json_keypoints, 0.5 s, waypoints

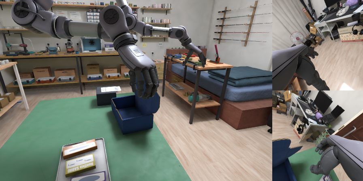R 370 -429 189, -2 -1 -100, 88 -47 -1, 45, tips 15 17 125, 23 78 126, 5 77 125, -14 78 122, -34 78 109. L 601 166 163, 0 0 -100, -100 0 0, 96, tips 15 12 123, 26 -105 124, 5 -106 125, -16 -106 122, -40 -102 103. Base. Camera 447 -854 358, -20 91 -36, 98 22 0
{"right": {"points": [372.5, -428.0, 309.3, 341.7, -413.5, 189.7, 399.2, -444.1, 189.0], "thumb": [15.3, 17.3, 124.6], "index": [23.3, 77.6, 125.6], "middle": [5.0, 77.3, 125.3], "ring": [-13.5, 77.8, 121.8], "little": [-34.5, 77.7, 109.2]}, "left": {"points": [600.5, 165.6, 282.9, 542.5, 165.5, 162.9, 658.5, 165.5, 162.9], "thumb": [15.0, 12.0, 123.1], "index": [25.9, -105.4, 124.4], "middle": [5.0, -106.2, 125.3], "ring": [-16.1, -106.3, 121.7], "little": [-39.7, -102.0, 103.2]}, "base": [0.0, 0.0, 0.000]}

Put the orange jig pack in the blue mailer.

{"right": {"points": [227.2, -508.4, 214.9, 206.4, -487.7, 94.9, 246.9, -530.4, 95.0], "thumb": [15.3, 19.7, 124.6], "index": [23.0, 74.1, 125.7], "middle": [5.0, 74.6, 125.4], "ring": [-13.7, 74.9, 121.8], "little": [-33.8, 75.1, 109.1]}, "left": {"points": [600.3, 165.3, 282.8, 542.3, 165.3, 162.8, 658.3, 165.3, 162.8]}, "base": [-0.1, 0.2, 0.000]}
